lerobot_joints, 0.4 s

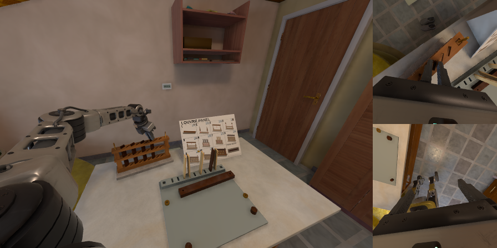R joints 123 58 -87 120 -59 107 -113, 320 -220 411, 0 0 -100, 0 -100 0, 110. L joints 94 77 -104 59 -80 59 -9, 479 629 196, 37 7 -93, 18 -98 0, 13. Torso joints 478. Base. Head 39 25. Camera 112 58 584, 70 57 -42, 63 -78 0
{"right_j1.pos": 122.6, "right_j2.pos": 58.0, "right_j3.pos": -87.3, "right_j4.pos": 119.6, "right_j5.pos": -59.0, "right_j6.pos": 106.8, "right_j7.pos": -113.2, "right_grip.pos": 100, "left_j1.pos": 93.5, "left_j2.pos": 76.6, "left_j3.pos": -104.3, "left_j4.pos": 59.0, "left_j5.pos": -80.4, "left_j6.pos": 59.4, "left_j7.pos": -8.9, "left_grip.pos": 12, "t1.pos": 478.0, "forward.pos": 0.0, "left.pos": 0.0, "turn_left.pos": 0.0, "pan.pos": 39.0, "tilt.pos": 24.9}

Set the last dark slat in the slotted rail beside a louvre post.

{"right_j1.pos": 122.5, "right_j2.pos": 58.0, "right_j3.pos": -87.3, "right_j4.pos": 119.5, "right_j5.pos": -59.0, "right_j6.pos": 106.8, "right_j7.pos": -113.3, "right_grip.pos": 100, "left_j1.pos": 97.4, "left_j2.pos": 77.0, "left_j3.pos": -101.9, "left_j4.pos": 64.9, "left_j5.pos": -83.6, "left_j6.pos": 63.4, "left_j7.pos": -6.8, "left_grip.pos": 33, "t1.pos": 478.0, "forward.pos": 0.0, "left.pos": 0.0, "turn_left.pos": 0.0, "pan.pos": 39.0, "tilt.pos": 24.9}
